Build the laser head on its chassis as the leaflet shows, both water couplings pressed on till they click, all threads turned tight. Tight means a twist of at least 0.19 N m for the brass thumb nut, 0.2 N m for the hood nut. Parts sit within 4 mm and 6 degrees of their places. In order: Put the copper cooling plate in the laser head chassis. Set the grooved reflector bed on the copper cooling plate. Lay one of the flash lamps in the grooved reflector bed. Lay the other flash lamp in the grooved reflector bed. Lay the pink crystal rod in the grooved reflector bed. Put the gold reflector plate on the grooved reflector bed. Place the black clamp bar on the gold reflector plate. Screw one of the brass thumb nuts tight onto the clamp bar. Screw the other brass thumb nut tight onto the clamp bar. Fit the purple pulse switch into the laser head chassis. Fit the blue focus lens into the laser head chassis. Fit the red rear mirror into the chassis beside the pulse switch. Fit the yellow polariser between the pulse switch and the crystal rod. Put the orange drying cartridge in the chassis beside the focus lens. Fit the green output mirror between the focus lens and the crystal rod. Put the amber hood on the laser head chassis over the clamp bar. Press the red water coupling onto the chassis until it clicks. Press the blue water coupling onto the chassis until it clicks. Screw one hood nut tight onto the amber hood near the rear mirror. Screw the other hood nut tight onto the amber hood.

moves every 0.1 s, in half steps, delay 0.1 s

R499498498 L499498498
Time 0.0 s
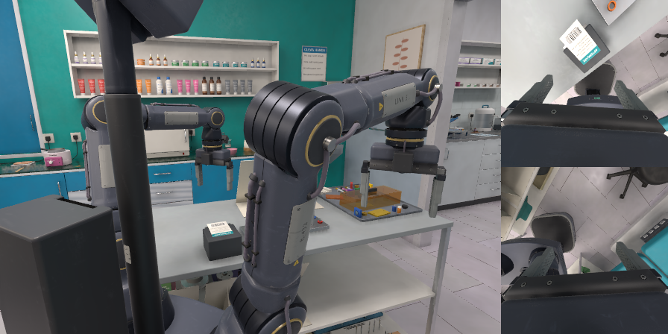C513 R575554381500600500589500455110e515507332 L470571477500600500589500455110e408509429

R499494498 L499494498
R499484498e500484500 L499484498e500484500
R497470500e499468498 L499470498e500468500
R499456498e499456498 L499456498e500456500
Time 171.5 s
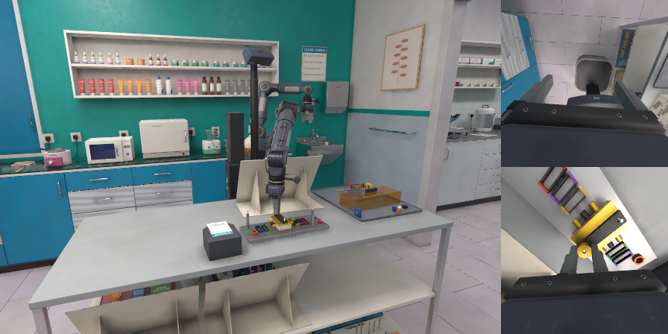C513 R528617530500600499452500412023e547513591 L605540771500600500527500404110e528478785

R500500500500606500500
R500500500500606500500
R498500499500604500500e530512497
R498500499500606500500
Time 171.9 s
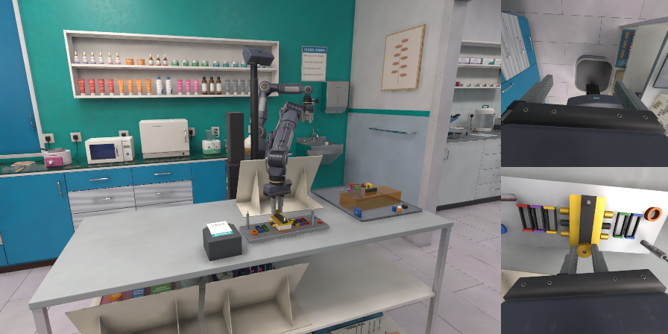C513 R529617530500600500409500460023e551514590 L605540771500600500527500404110e528478785

R498500499500602500500
R498500499500586500500
R497500500499568502500
R497500500499558502500
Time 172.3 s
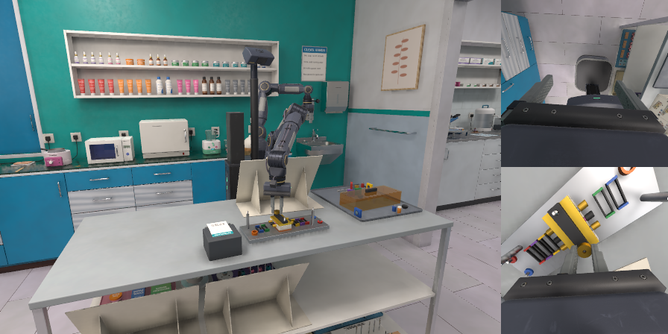C513 R529617530500600500403500524023e556517590 L605540771500600500527500404110e528478785

R497500500500556500500
R497500500500556500500
R497500500500556500500
R497500500499558502500
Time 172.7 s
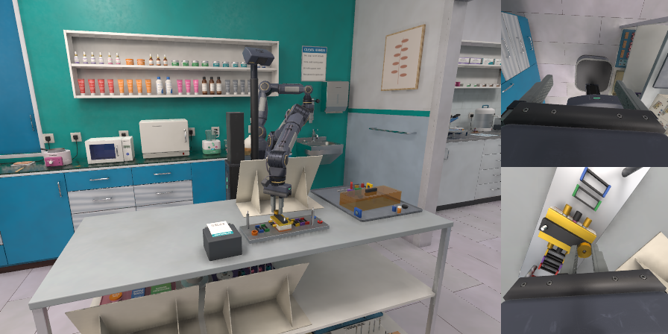C513 R529617530500600500423500564023e559518589 L605540771500600500527500404110e528478785

R497500500499556502500
R497500500500542500500
R497500500500528500500
R499498502500494500500
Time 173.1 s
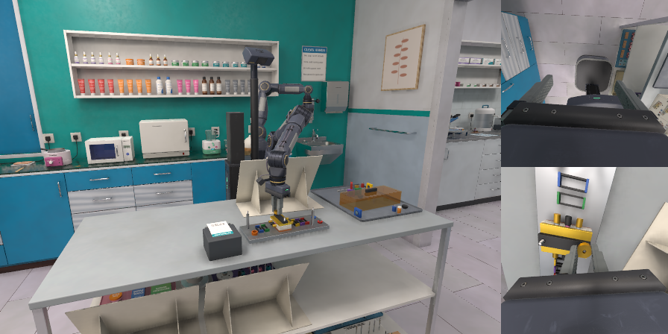C513 R529617530500600500444499583023e560519589 L605540771500600500527500404110e528478785

hold
hold
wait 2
R499498502500496500511
hold
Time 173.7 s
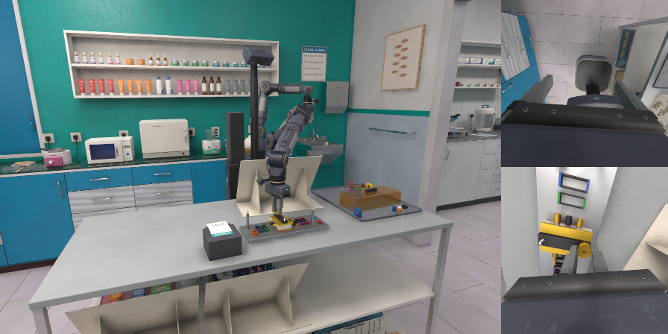C513 R529617530499600500440500580023e560519589 L605540771500600500527500404110e528478785

hold
hold
hold
hold
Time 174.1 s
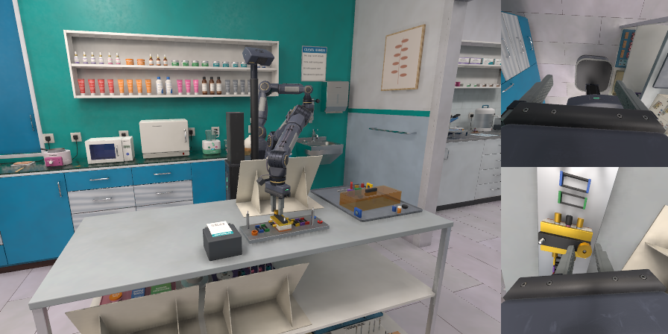C513 R529617530499600500439499579034e560519589 L605540771500600500527500404110e528478785

R500468503500496500500
R511440506500490500504
R543430512498480499500
R577442520500472500500
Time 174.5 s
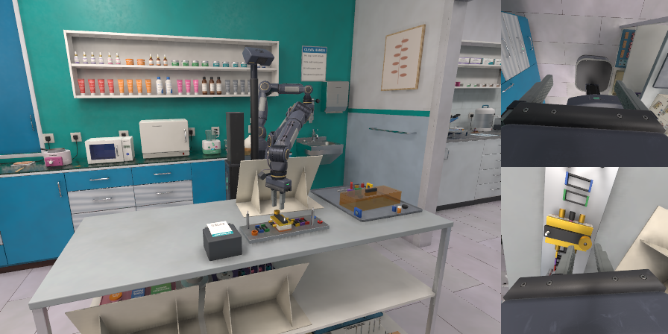C513 R532608531500600500433500575034e561512594 L604540771500600500527500404110e528478785

R602462527500468500500
R608484533500468500500
R614498538500468500500
R613502539500468500500
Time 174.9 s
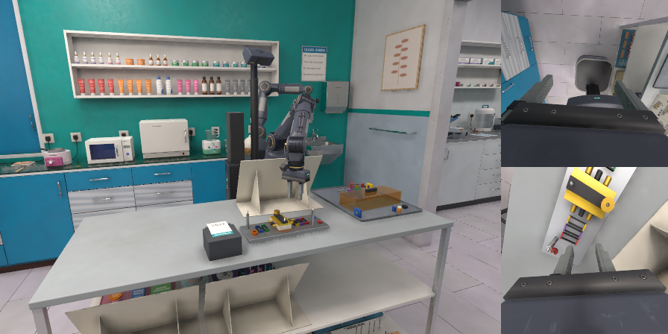C513 R551603536499600499420500560038e567506600 L605540771500600500527500404110e528478785

R611502543501468498500
R607502545501468498500
R609502549500466500500
R608502553500466500500
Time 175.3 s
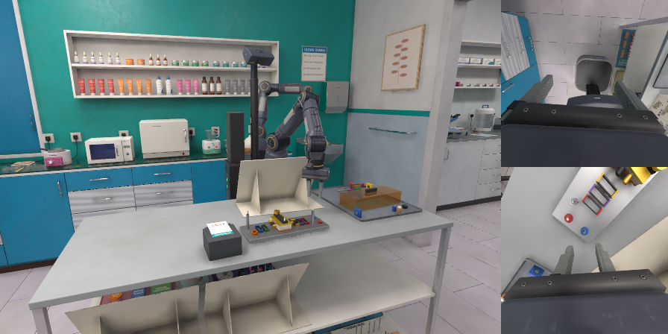C513 R577604546499600500407500537038e575500610 L605540771500600500527500404110e528478785

R604502555500468500500
R601504558501468498500
R599502561501468498500
R595502566500468500500
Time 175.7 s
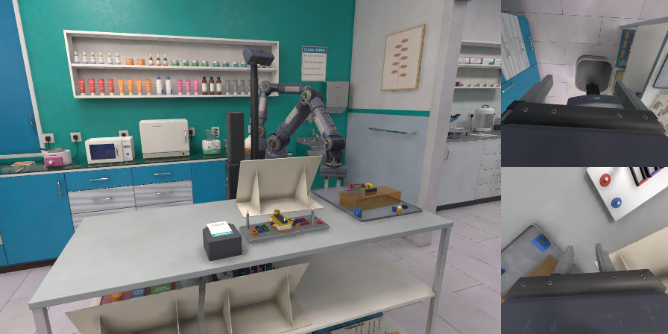C513 R599605557500600500401500514038e580498616 L605540771500600500527500404110e528478785

R592502571500468500500
R592502574500466500500
R591502578501466498500
R585502581501468498500
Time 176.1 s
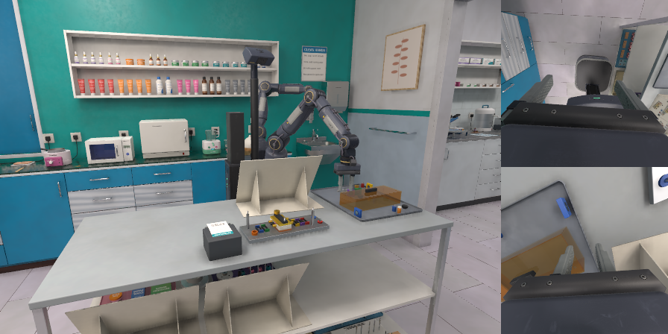C513 R616606570499600500400499493038e584497621 L605541771500600500527500404110e528478785

R580502587500468500500
R574502588500468500500
R573504592500468500500
R571502595501468498500
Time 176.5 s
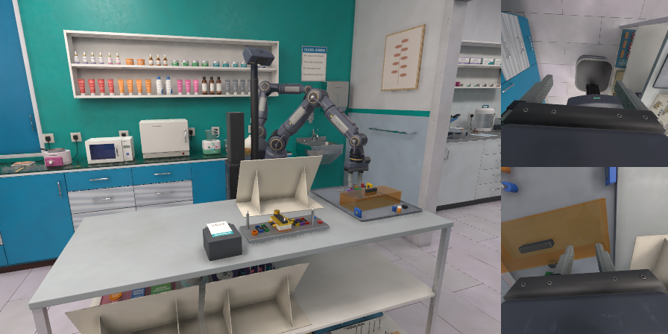C513 R633607587500600500404499470038e589497627 L605541771500600500527500404110e528478785

R566502602501468498500
R561502603501466498500
R553502602500468500500
R550502607500468500500
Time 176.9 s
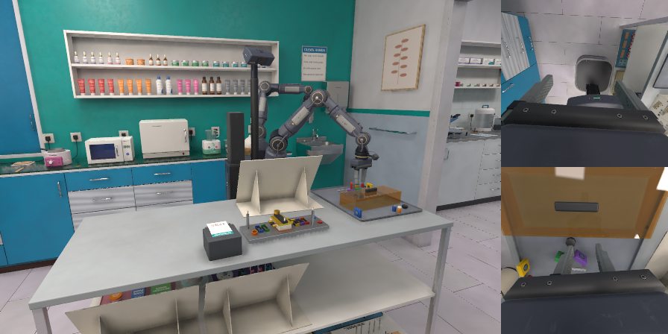C513 R648608611500600500416500446038e595497636 L605540771500600500527500404110e528478785

R544502608500468500500
R542502611500468497500
R536502612501468498500
R531504613500468500500
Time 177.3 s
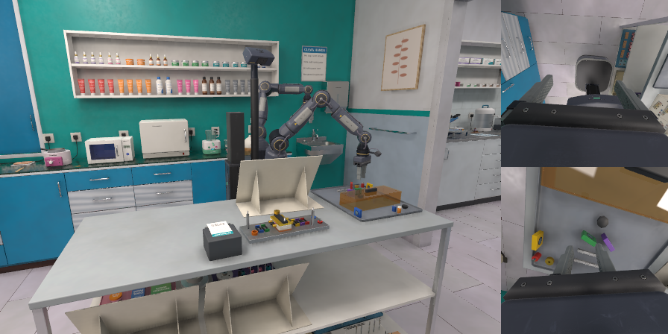C513 R657609633500600500430500429038e599498645 L605541771500600500527500404110e527478785

R528510616500466500500
R523520610500468500500
R519536599501468498500
R511552578501472498500
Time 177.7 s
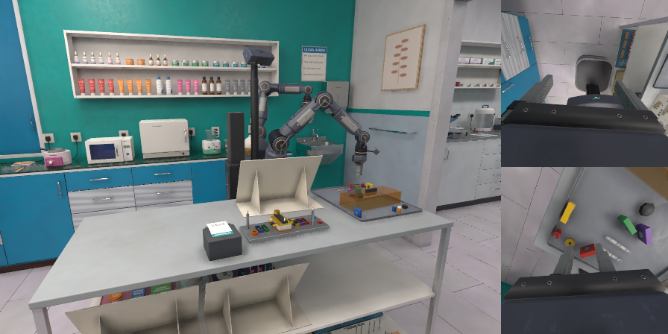C513 R663613656500600500449500414038e604502654 L605541771500600500527500404110e527478785

R505554544500480500500
R501548518500488500500
R499528502
hold
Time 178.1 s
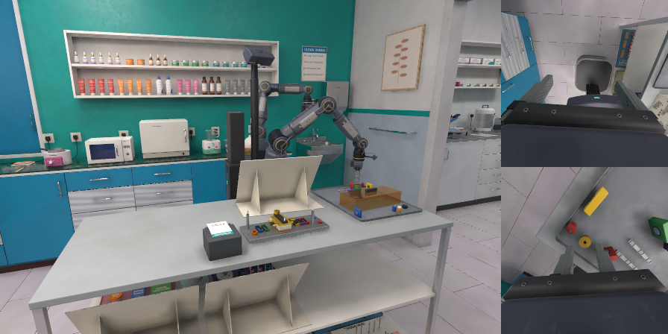C513 R664623662500600500458500409038e609507657 L605541771500600500527500404110e527478785

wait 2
R499498502
hold
R497504500500498500496
R498516499
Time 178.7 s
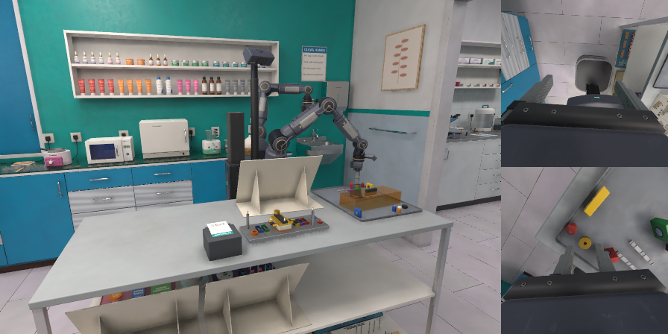C513 R663623662500600500458500409038e610507657 L605541771500600500527500404110e527478785

R498526499
R500530500
R498530499
R498524499
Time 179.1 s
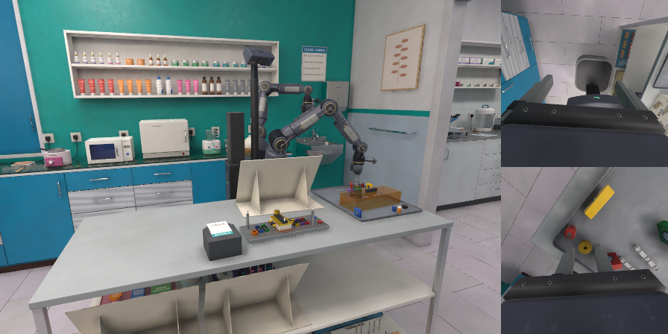C513 R664629662500600500458500409034e612510658 L605541771500600500527500404110e527478785

R498514499
hold
hold
hold
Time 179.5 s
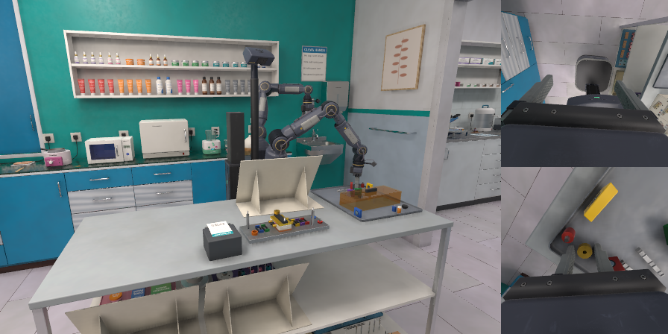C513 R664632662500600500458500409034e613513658 L605541771500600500527500404110e527478785

R497498500500500500483
hold
hold
hold
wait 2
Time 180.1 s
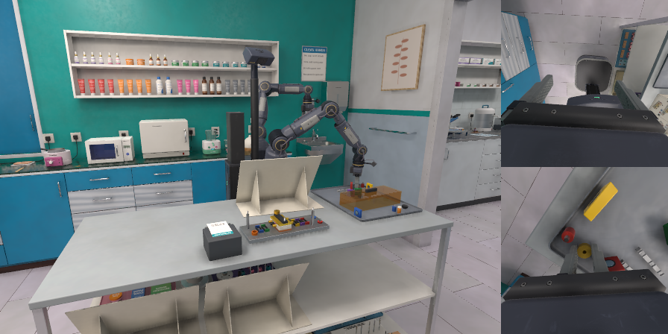C513 R663632662500600500458500409023e613513658 L605541771500600500527500404110e527478785

hold
R500498500500500500490
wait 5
R498498499
hold
hold
R497472498498498499500
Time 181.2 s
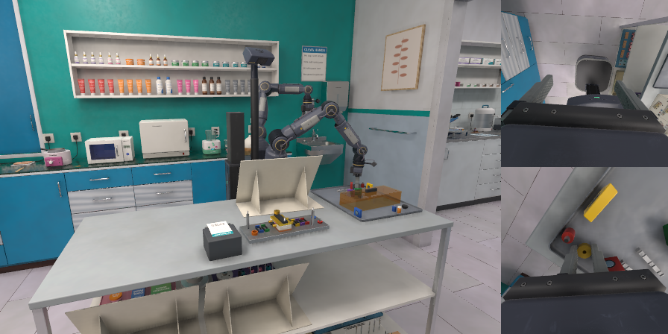C513 R664632661500600500458500409023e613513658 L605541771500600500527500404110e527478785

R494444491498496499500
R487422468500490500500
R478420439502486501500
R469434412500482500500
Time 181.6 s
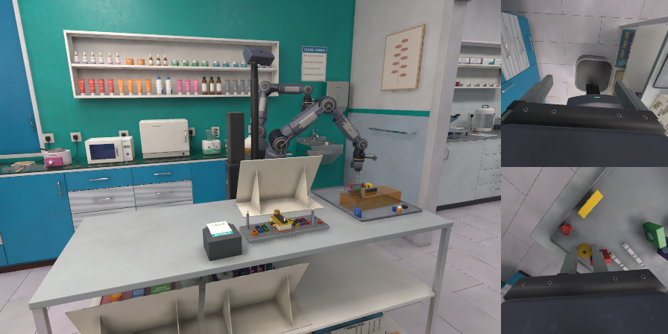C513 R662618655500600500464500407023e606504652 L605541771500600500527500404110e527478785

R461458401500482500500
R455474394500482500500
R450484393500482500500
R446490392499482502500
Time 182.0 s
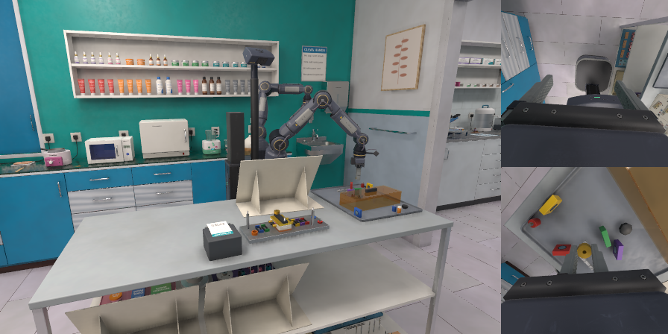C513 R654612636501600500475501403023e599499643 L605541771500600500527500404110e527478785

R442492394499482502500
R439492395500482500500
R437492401500482500500
R433492400498482499500
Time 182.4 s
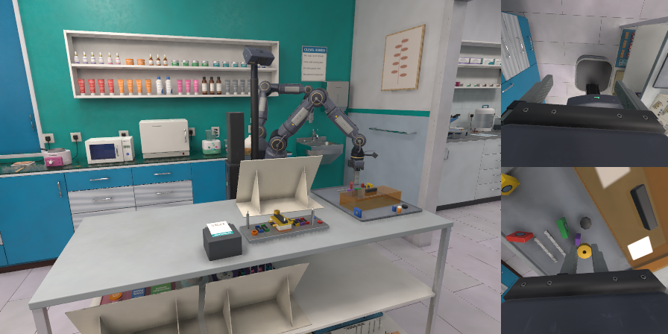C513 R641611612500600501490501401023e589496629 L605541771500600500527500404110e527478785

R432492404498484499500
R427492403500482500500
R425492407499482502500
R424492408499482502500
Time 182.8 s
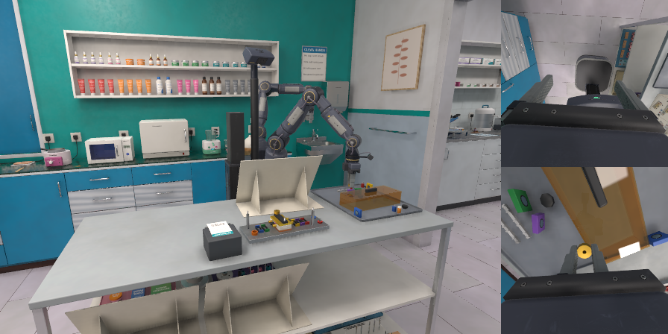C513 R628610594501600501501501400023e582495623 L605540771500600500527500404110e528478785

R423490410498482499500
R419490412498482499500
R416492415500482500500
R413492415499482502500
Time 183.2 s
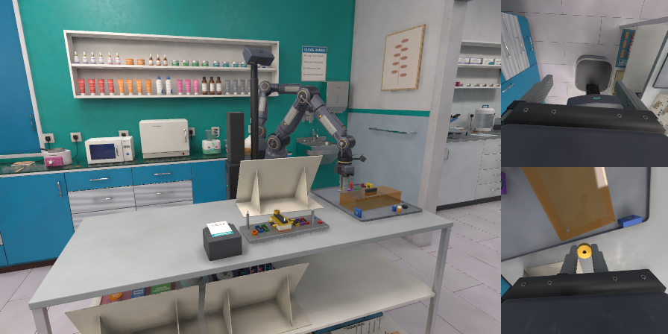C513 R610608573501600500515500401023e573494615 L605540771500600500527500404110e528478785

R415492417500482500500
R413492420500482500500
R410492420500482500500
R410492423498482499500
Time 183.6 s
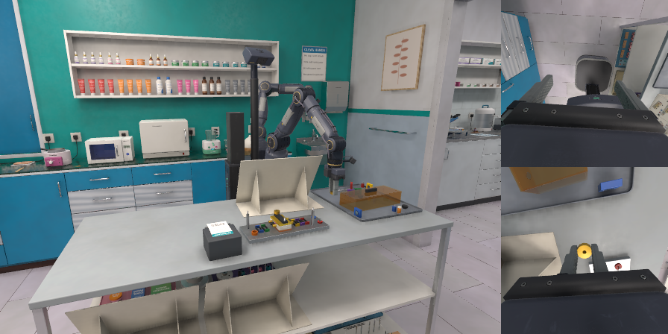C513 R592607556500600501528501404023e567497609 L605541771500600500527500404110e528478785

R407492423498482499500
R406492425499482502500
R406492425499482502500
R408492429498482499500
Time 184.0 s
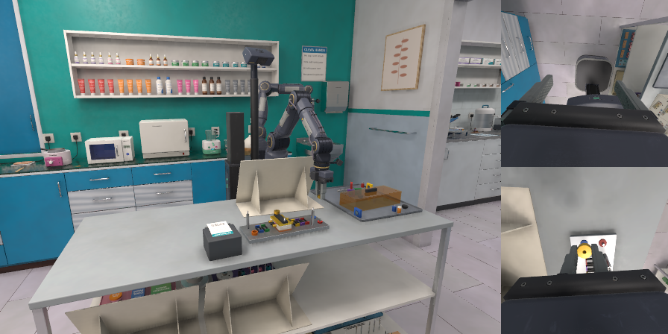C513 R574606540500600500540500408023e561501602 L605540771500600500527500404110e528478785

R404492428498482499500
R401492429500482500500
R401492431500482500500
R401494431500482500500
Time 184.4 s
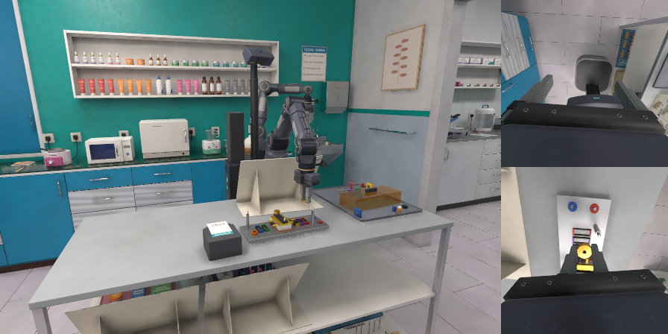C513 R554604525501600501552500414023e552509594 L605540771500600500527500404110e528478785

R403498435497484500500
R413516443497484500500
R431534456498486499500
R461544476500490500500
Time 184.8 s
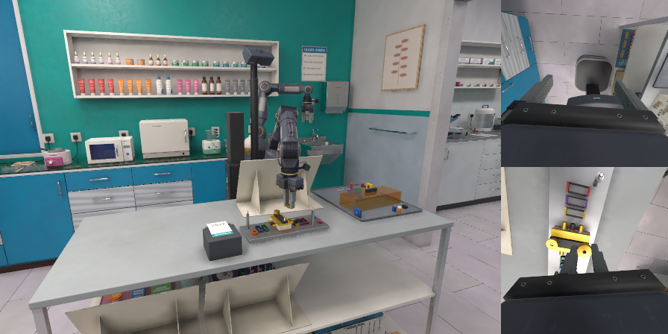C513 R537608513501600500561500421023e543521586 L604540771500600500527500404110e528478785

R484538491
R497522500499498502500
hold
hold
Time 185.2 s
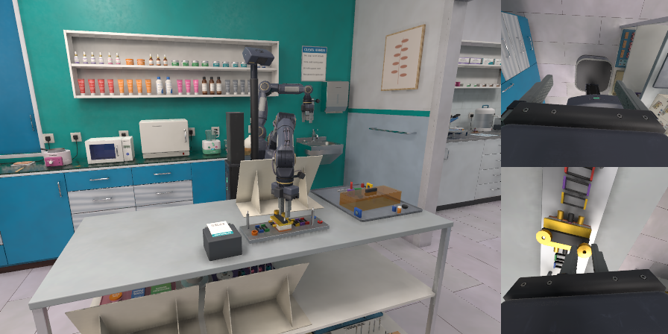C513 R535613512500600500563500422023e542525584 L605540771500600500527500404110e528478785

hold
hold
hold
R500498503
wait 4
R499500502
R500504503
R500506503
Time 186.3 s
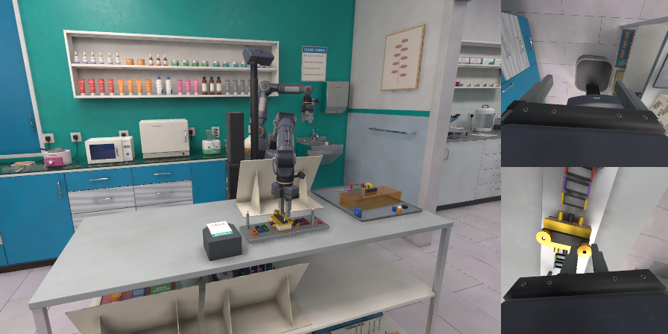C513 R535613512500600500563500422023e542525584 L604540771500600500527500404110e528478785

R499506502
R499504502
R499506502
R499508502
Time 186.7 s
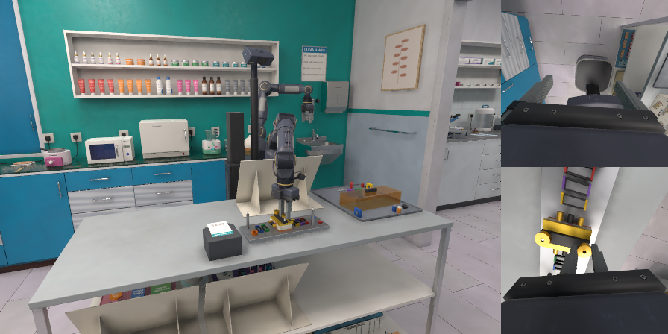C513 R535615512500600500563500422023e542526584 L604540771500600500527500404110e528478785

R499510502
R499510502
R499508502
R499498502
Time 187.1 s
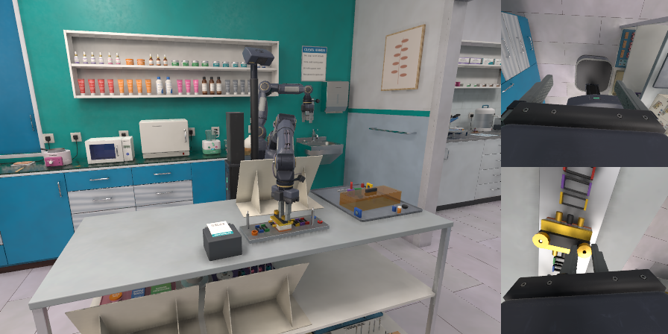C513 R535616512500600500563500422023e542527583 L604540771500600500527500404110e528478785

hold
hold
hold
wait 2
R500498503498544499500
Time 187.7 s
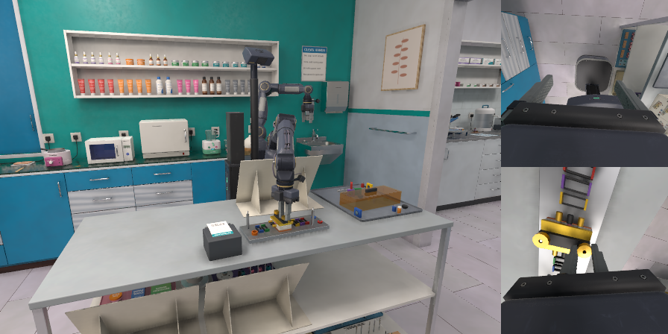C513 R535616512500600500563500422023e542527584 L604540771500600500527500404110e528478785

R500498503498590499500
R500498503498614499500
R500498503501616498500
R499498502501614498500
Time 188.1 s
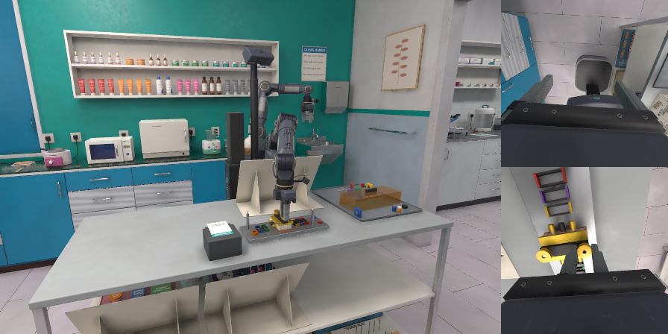C513 R535617512500600500507500400023e545527584 L604540771500600500527500404110e528478785

R499498502498618499500
R499498502500616500500
R499498502500614500500
R499498502500614500500
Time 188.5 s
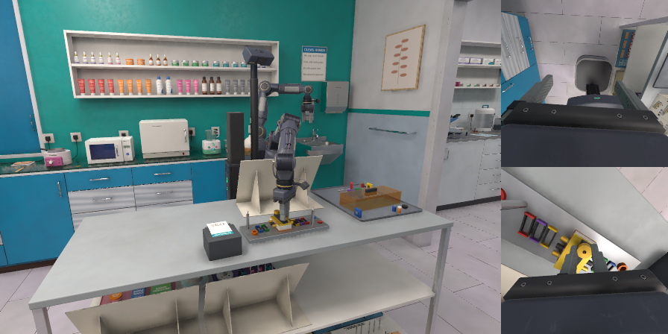C513 R535617512500600500432500427023e549528584 L604540771500600500527500404110e528478785

R499498502500616500500
R499498502500616500500
R499498502500614500500
R499498502500618500500
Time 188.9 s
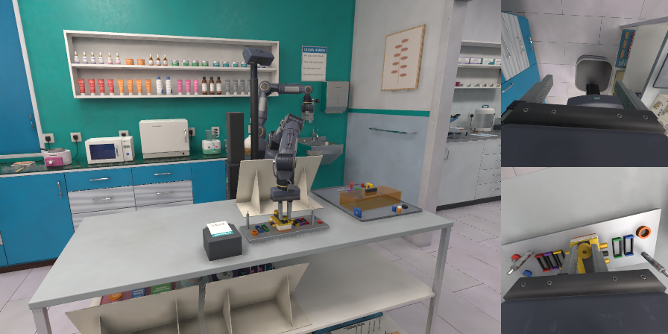C513 R535617512500600500400500500023e552529583 L605540771500600500527500404110e528478785

R499498502500616500500
R499498502500616500500
R499498502500616500500
R499498502500616500500
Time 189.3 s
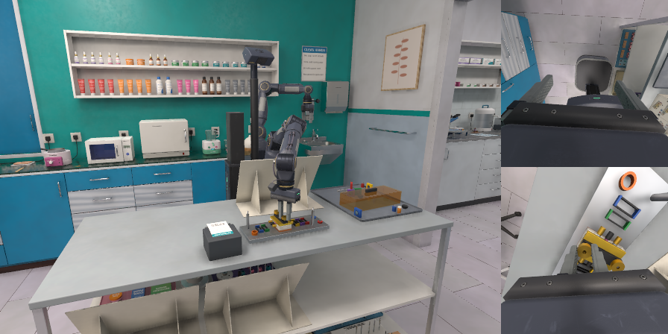C513 R535617512499600500432499573023e554531583 L605540771500600500527500404110e528478785

R499498502500618500500
R499498502500616500500
R499498502500616500500
R499498502500616500500
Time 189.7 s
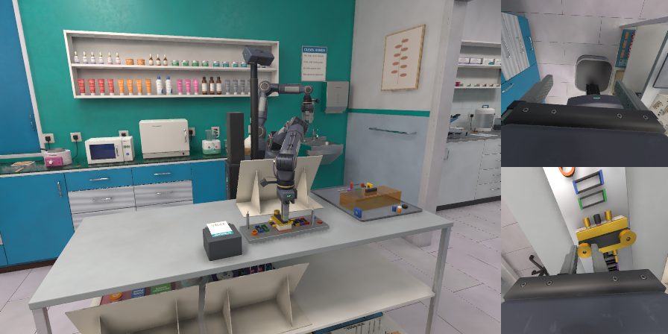C513 R535617512500600501509499600023e557533583 L605540771500600500527500404110e528478785

R499498502500606500510
R499498502500572500500
R499498502500524500500
R498498503500460500500
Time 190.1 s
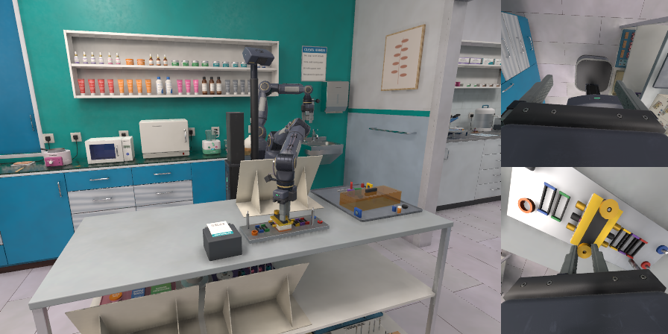C513 R535617512500600501564499577033e558534583 L605540771500600500527500404110e528478785

R498498503500412500500e499496502
R499498502498388499500
R499498502500384500500
R496498502500386500500
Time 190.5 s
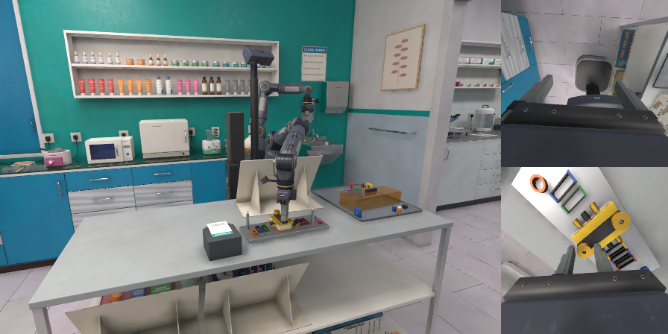C513 R535617512500600500509500600033e557532583 L605540771500600500527500404110e528478785

R499498502500384500500
R499498502500384500500
R499498502500386500500
R499498502500386500500
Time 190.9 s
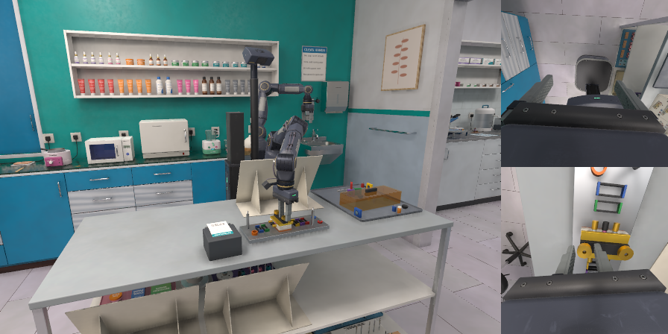C513 R535617512499600500441499581033e555531583 L605540771500600500527500404110e528478785

R499498502500384500500
R499498502500384500500
R500498503500384500500
R499498502500384500500
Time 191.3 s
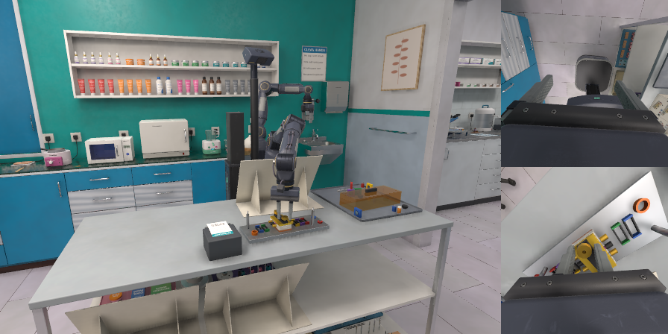C513 R535617512500600500400500502033e551528583 L605540771500600500527500404110e528478785

R499498502500384500500
R499498502500386500500
R499498502500384500500
R499498502500384500500
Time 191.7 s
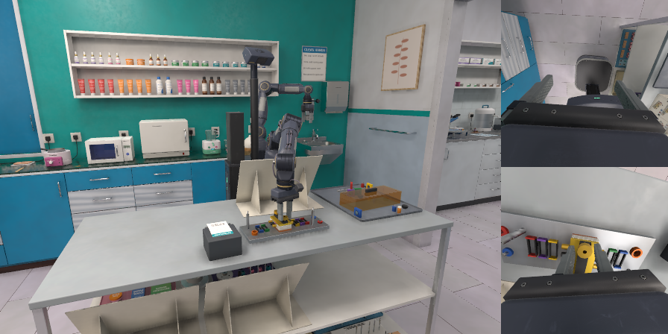C513 R535617512500600500431500428033e547527583 L605540771500600500527500404110e528478785

R499498502500384500500
R499498502500384500500
R499498502500384500500
R499498502500384500500
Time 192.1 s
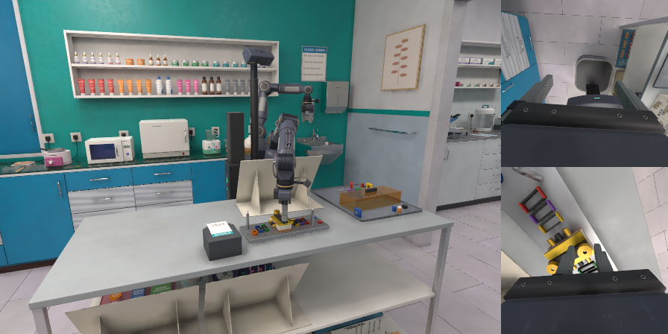C513 R535617512500600500507500400033e544527584 L605540771500600500527500404110e528478785

R499498502500392500484
R499498502500430500500
R499498502498472499500
hold
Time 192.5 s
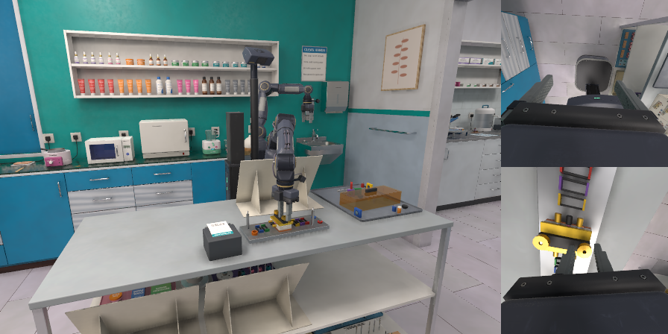C513 R535617512500600500563500422033e541526584 L604540771500600500527500404110e528478785

hold
hold
hold
hold
R500498503500546500490
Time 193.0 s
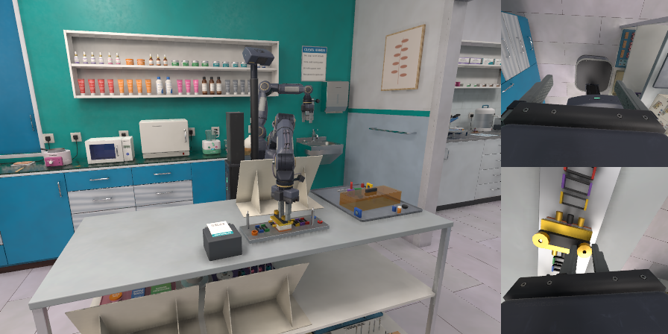C513 R535617512501600500564499423024e541526584 L604540771500600500527500404110e528478785

R500498503500592500500
R500498503500614500500
R500498503501616498500
R499500502501616498500
